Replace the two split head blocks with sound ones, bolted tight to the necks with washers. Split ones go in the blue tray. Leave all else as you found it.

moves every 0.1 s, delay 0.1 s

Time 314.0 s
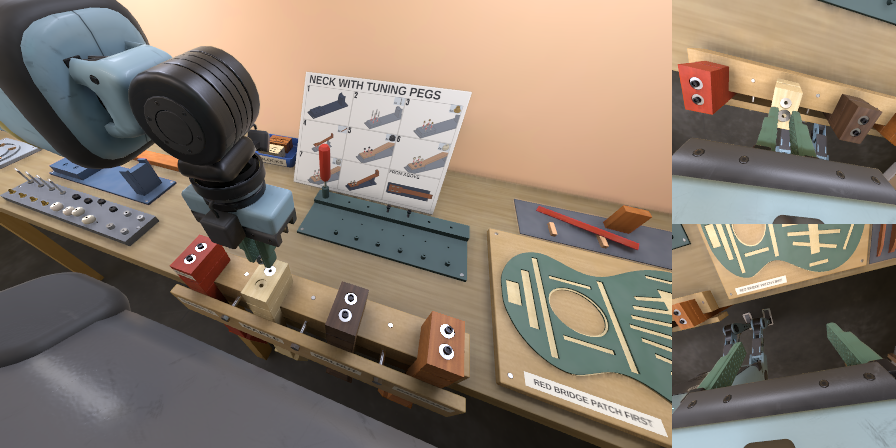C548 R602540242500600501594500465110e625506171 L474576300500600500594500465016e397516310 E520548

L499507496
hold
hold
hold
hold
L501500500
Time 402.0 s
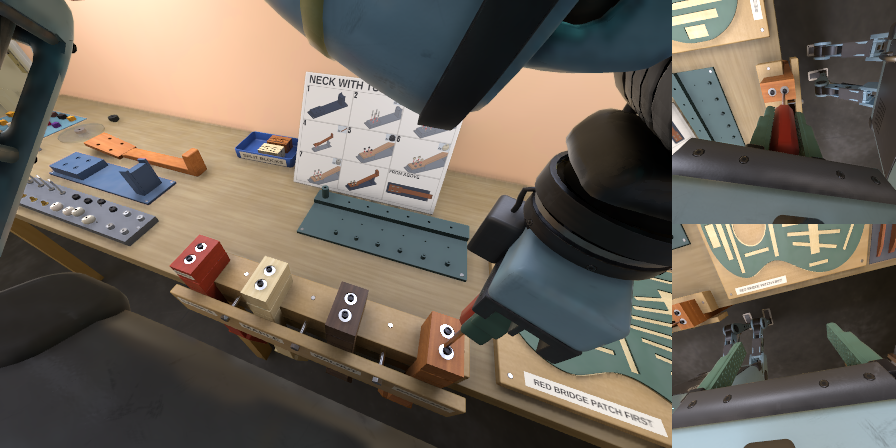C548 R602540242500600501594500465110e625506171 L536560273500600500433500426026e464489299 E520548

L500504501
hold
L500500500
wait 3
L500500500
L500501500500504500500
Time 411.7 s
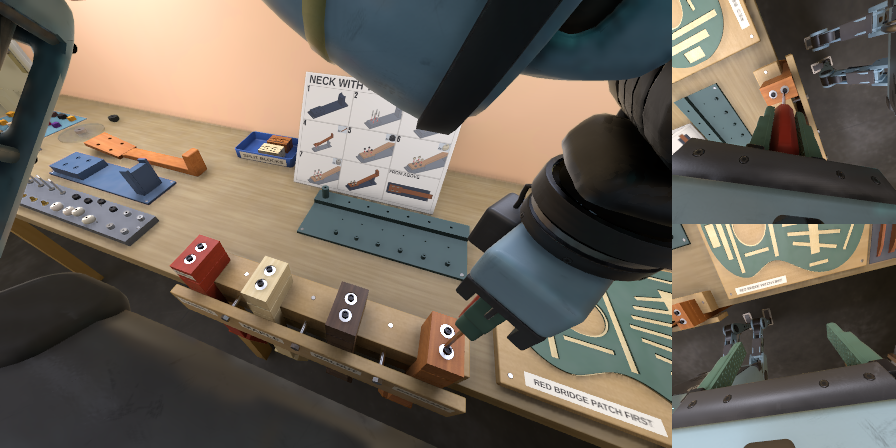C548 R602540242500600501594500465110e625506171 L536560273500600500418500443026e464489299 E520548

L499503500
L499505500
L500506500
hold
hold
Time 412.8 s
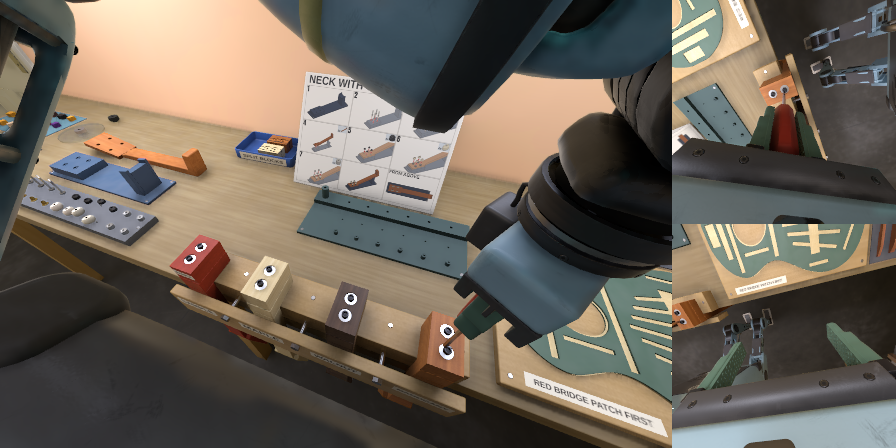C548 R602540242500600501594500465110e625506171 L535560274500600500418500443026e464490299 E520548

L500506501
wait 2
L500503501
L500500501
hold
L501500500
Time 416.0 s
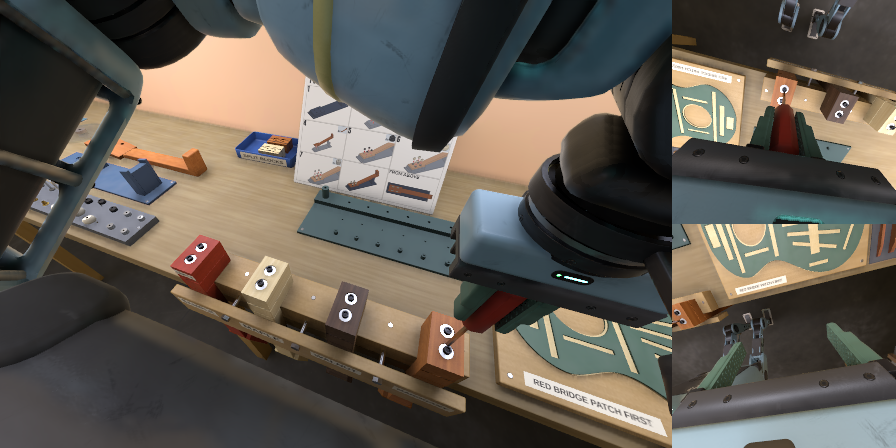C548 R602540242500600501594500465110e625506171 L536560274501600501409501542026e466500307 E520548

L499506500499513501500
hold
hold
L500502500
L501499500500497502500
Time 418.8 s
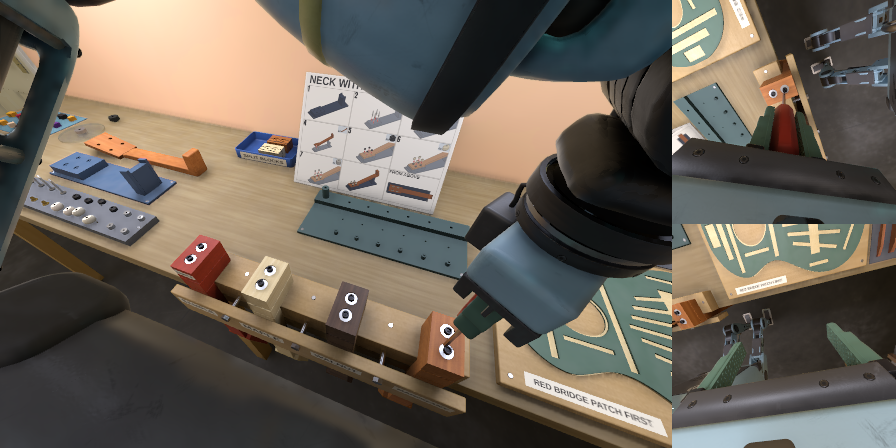C548 R602540242500600501594500465110e625506171 L535560274500600500418500443026e464490300 E520548

L500499500
hold
L500499499
L500502499
L500505499
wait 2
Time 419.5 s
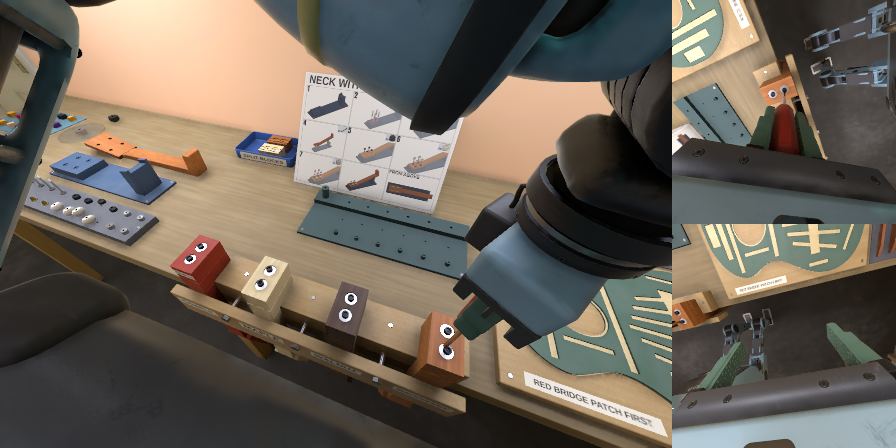C548 R602540242500600501594500465110e625506171 L535560274500600500418500443026e464490300 E520548

L500502500
L500499500
L501499501
L501499502
L501502501
L500505501
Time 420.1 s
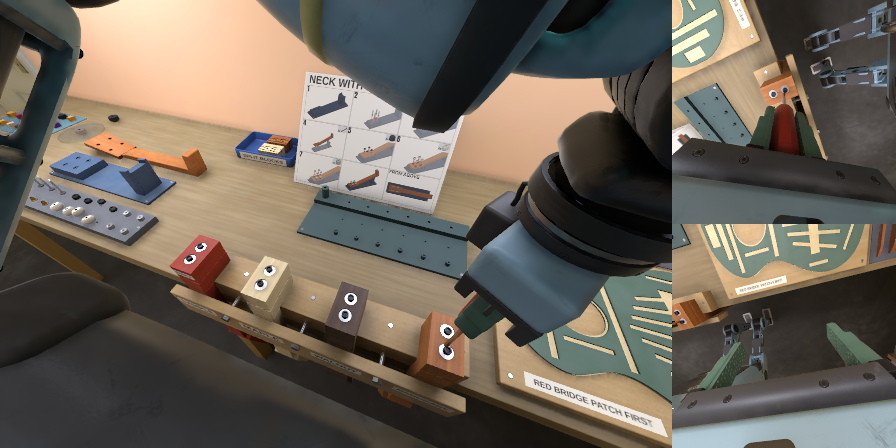C548 R602540242500600501594500465110e625506171 L536560274500600500418500443026e464490300 E520548

hold
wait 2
L500502500
L500499500
L499499499
L498499499
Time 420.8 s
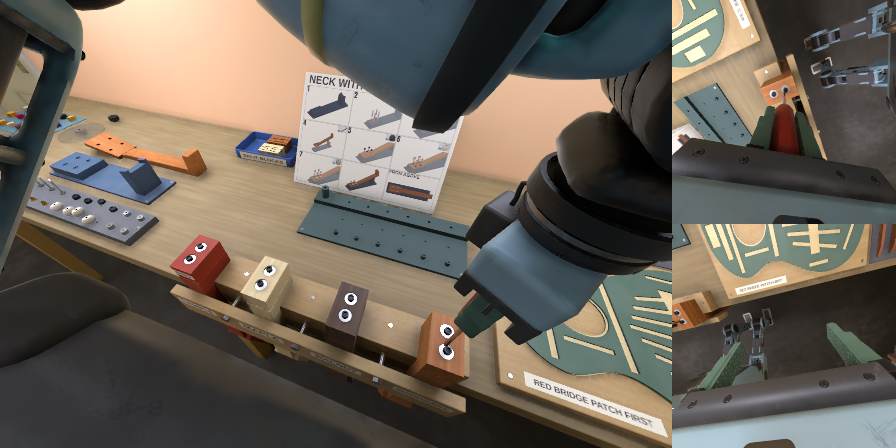C548 R602540242500600501594500465110e625506171 L536560274500600500418500443026e464491300 E520548

L498502499
L499504499
L500504500
hold
hold
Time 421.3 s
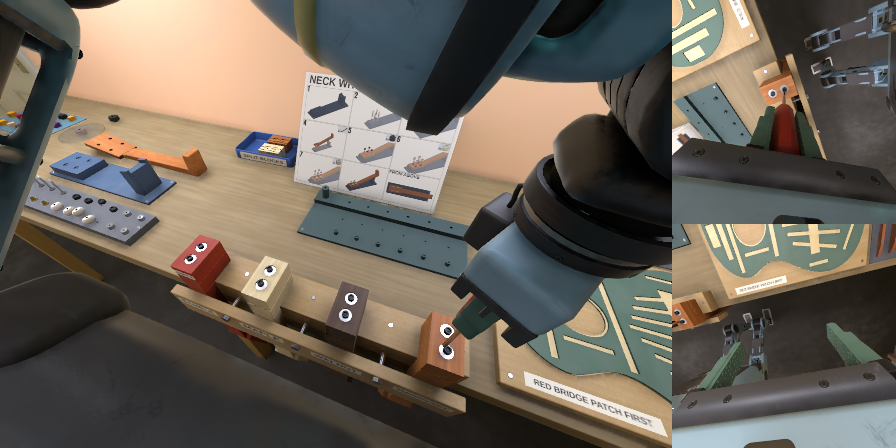C548 R602540242500600501594500465110e625506171 L535560274500600500418500443026e464490300 E520548

L500502500
L500499500
L501499499
L502499498
L502502498
L501504500
L500504500
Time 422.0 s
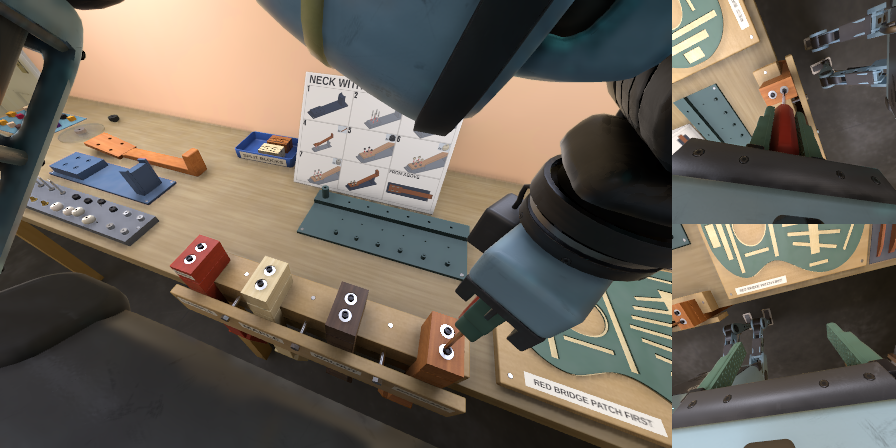C548 R602540242500600501594500465110e625506171 L536560273500600500418500443026e464491300 E520548

hold
hold
L500502501
L500499501
L499499502
L499499503
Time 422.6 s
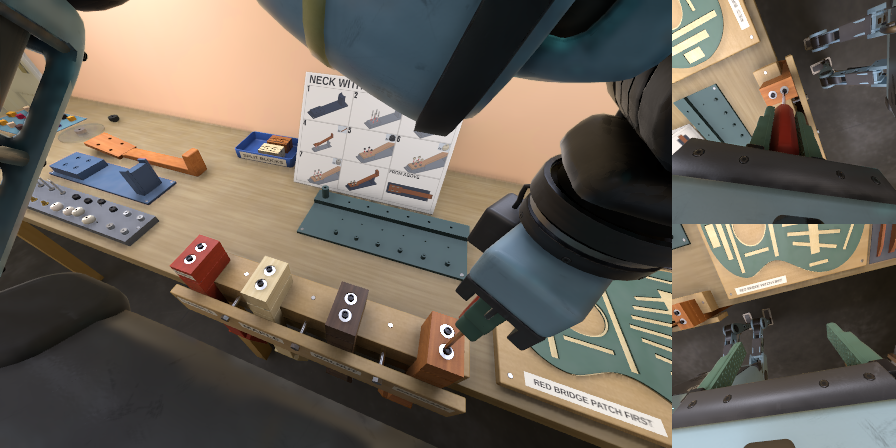C548 R602540242500600501594500465110e625506171 L536560273500600500418500443026e464491300 E520548

L499502503
L500505501e500498498
Le501498498
hold
hold
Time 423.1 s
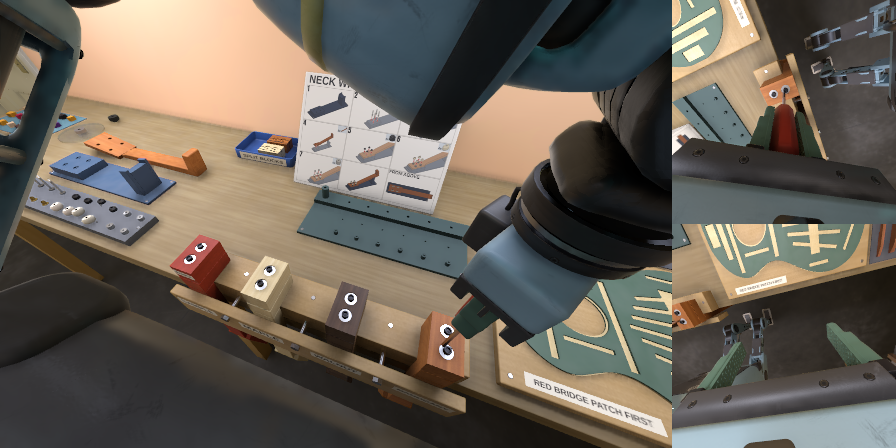C548 R602540242500600501594500465110e625506171 L536561274500600500418500443026e464490300 E520548

hold
L500501500
L500501500500504500500
L501501501500523500500
L501500501499543500500
L501500501499552500500e503519513
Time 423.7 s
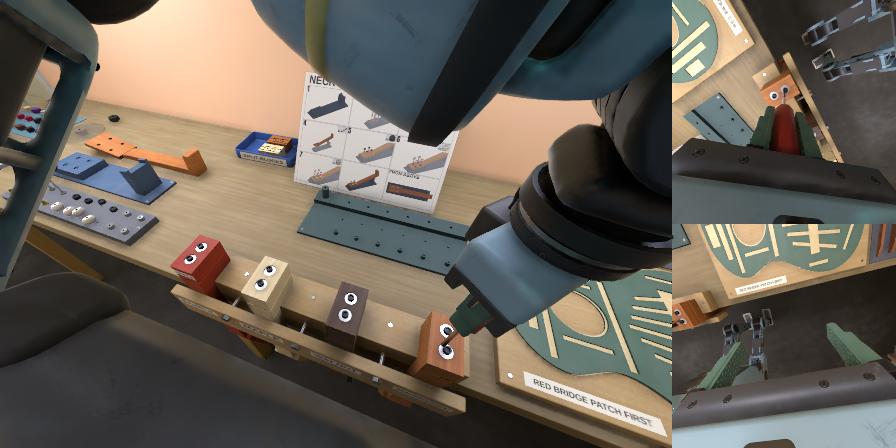C548 R602540242500600501594500465110e625506171 L536562274500600500407500464026e465492302 E520548

L501500500500554500500
L501499499500555500500
L501499500500552500500e505517509
L501500500500532500500
hold
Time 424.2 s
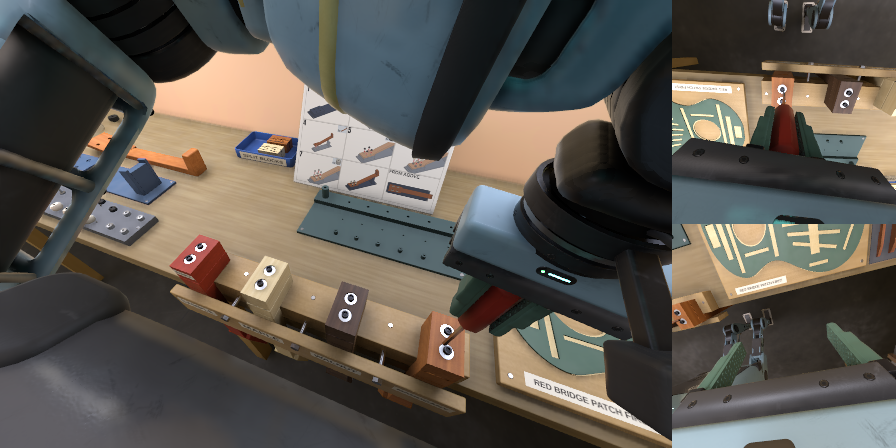C548 R602540242500600501594500465110e625506171 L536562274500600500417500555026e466503308 E520548

L500500500500502500500
L500500500
hold
L500500500500503500500
L500500500500523500500
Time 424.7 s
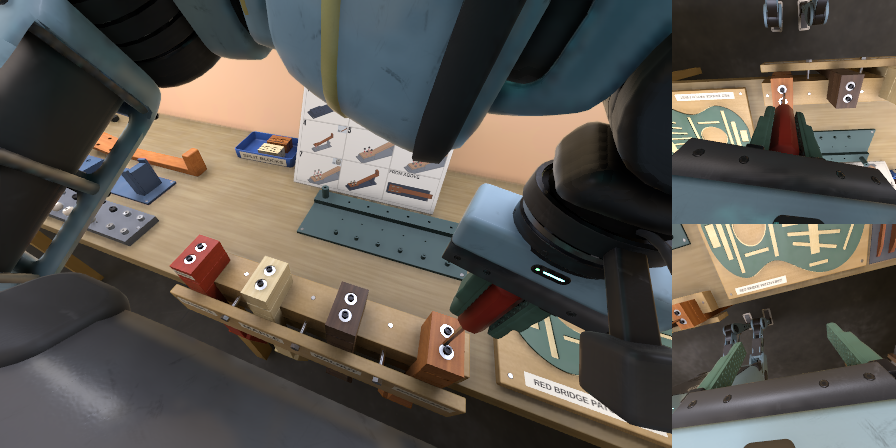C548 R602540242500600501594500465110e625506171 L536562274500600500419500559026e467504309 E520548

L500501499500543500500e504514506
L500501499499552501500
L501500499500554501500e505514505
L501500499500554500500
L500500499499554500500
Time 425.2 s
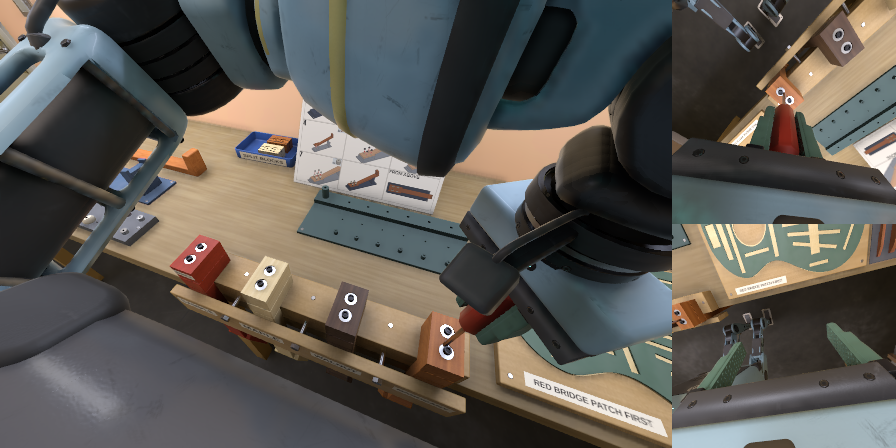C548 R602540242500600501594500465110e625506171 L536562274500600500490500599026e468510311 E520548

L499500499499554501500e504517505
L499500499499554501500
L500500499499555500500e503512503
L500500499499555500500
L499500499499555500500
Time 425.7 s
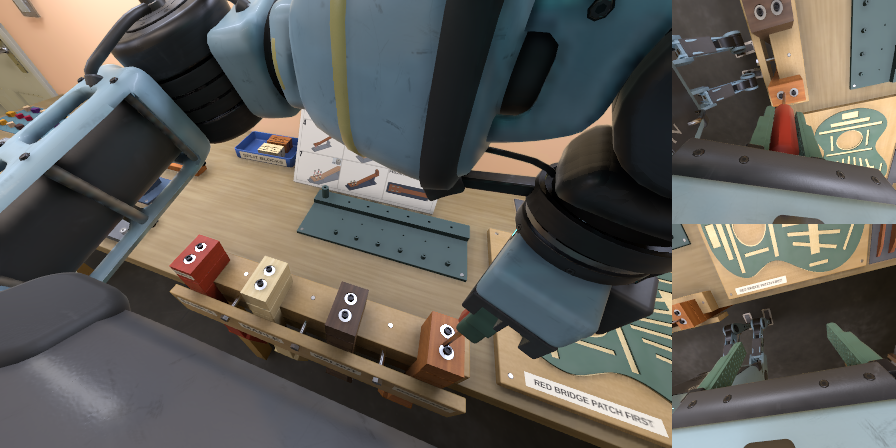C548 R602540242500600501594500465110e625506171 L536562274500600500579500561026e471518313 E520548

L499500499499554500500
L499500499499554500500e503512502
L499500500499554501500
L499500500499554501500e499500501
L499500500499553500500e497497501
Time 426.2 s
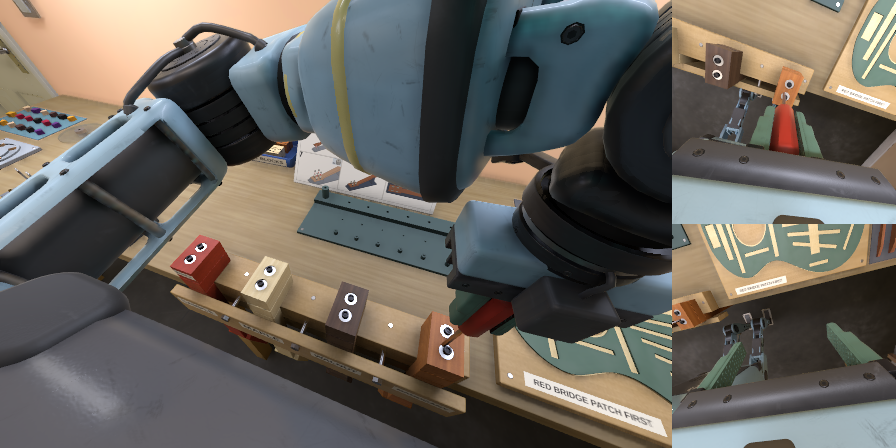C548 R602540242500600501594500465110e625506171 L536562274500600500593500464026e473526315 E520548

L499500500499552500500
L499500501500553500500e500503501
L500500501500553500500e499496500
L500500501499551500500
L500498500499530500500
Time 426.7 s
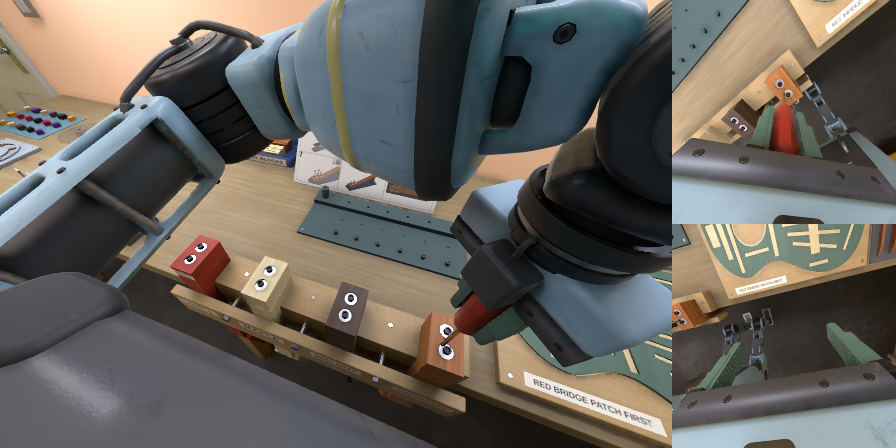C548 R602541242500600501594500465110e625506171 L535562274500600500522500402026e472525315 E520548

L500495500500505500500
L500495500501478500500
L500497499500458500500
L500499499500448500500
L500500499500446500500
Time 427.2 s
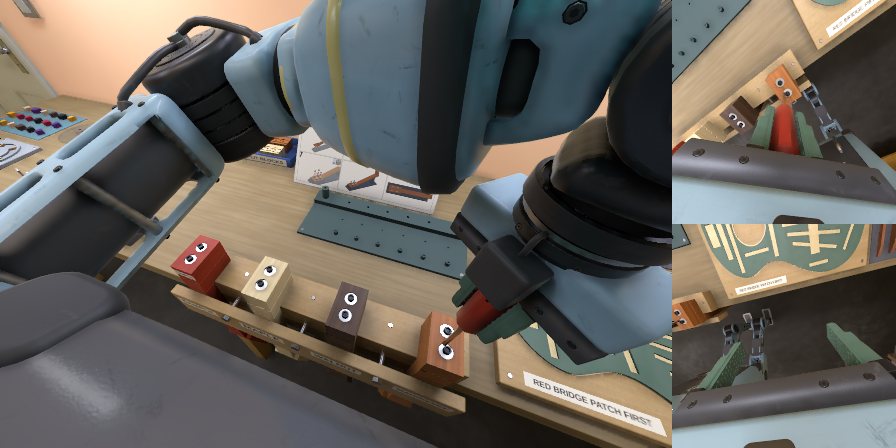C548 R602541242500600501594500465110e625506171 L535561274500600500545500411026e472525315 E520548

L501500499501447500500e498487497
L501499499501447500500
L501499500500447500500e496486497
L501499500500446499500
L501500500500446500500e496485496
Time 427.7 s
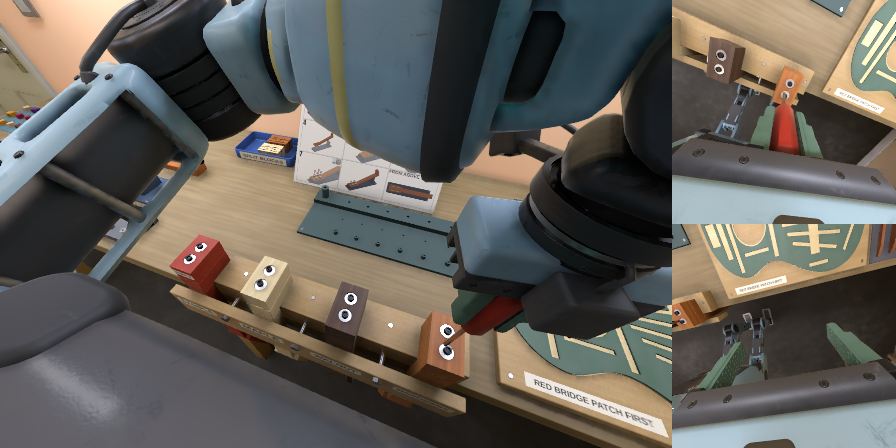C548 R602540242500600501594500465110e625506171 L536560273500600500600500490026e470518313 E520548

L501500500500446500500
L501500500501447500500e496484495
L501500500501446500500
L500499500500446500500e495483494
L500499500500446499500
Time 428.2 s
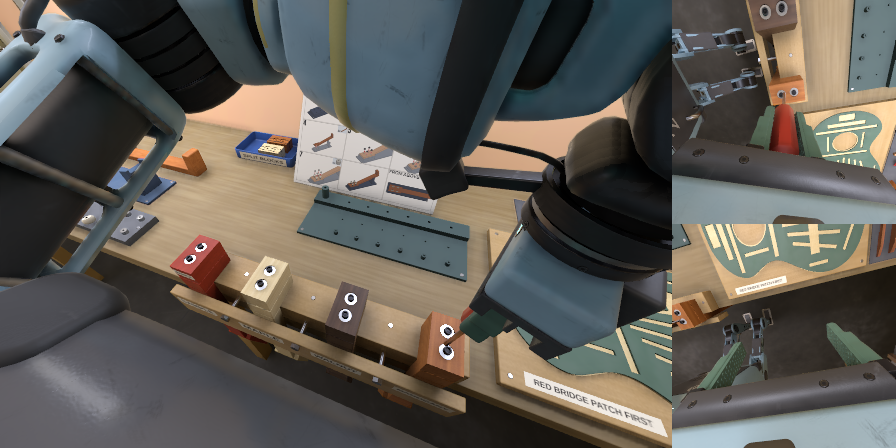C548 R602540242500600501594500465110e625506171 L536561274500600500561500579026e469510311 E520548

L500499500500446499500e495482492
L500500501500446500500
L500500501500447500500e497482490
L500499501500447500500
L500499500501446500500
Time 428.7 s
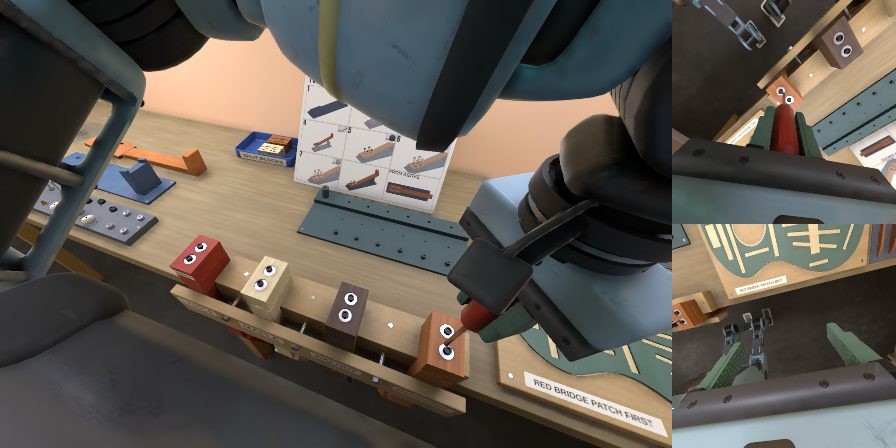C548 R602540242500600501594500465110e625506171 L536561274500600500466500594026e466500307 E520548

L499500500501446500500e498481486
L499500500500447500500
L499499501500447500500e496480484
L499499501500447500500
L499499500501448500500e498489490
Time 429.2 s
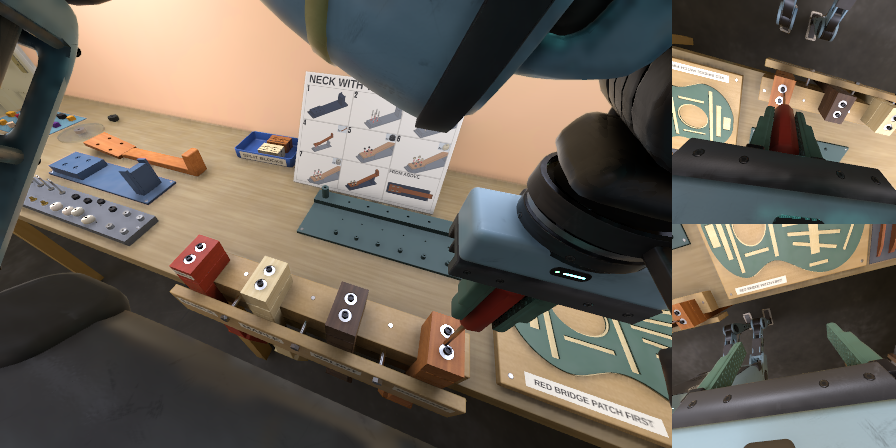C548 R602540242500600501594500465110e625506171 L536560274500600500402500522026e464490299 E520548

L499500499501449500500e499495496
L499500500500449500500
L499501500500462500500
L500503500500483500500e500499499
L500503500e501506506
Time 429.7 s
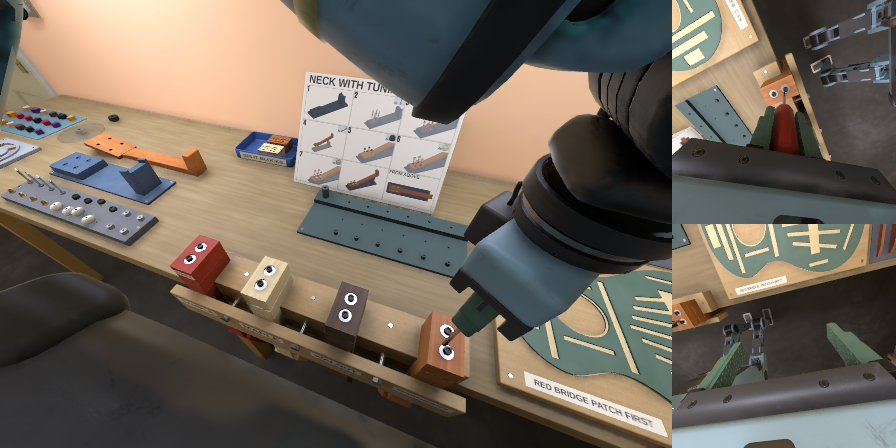C548 R602540242500600501594500465110e625506171 L535561274500600500417500444026e464485295 E520548

L500503500500500500500e501508508
L500502500e501506505
L500501500
hold
hold
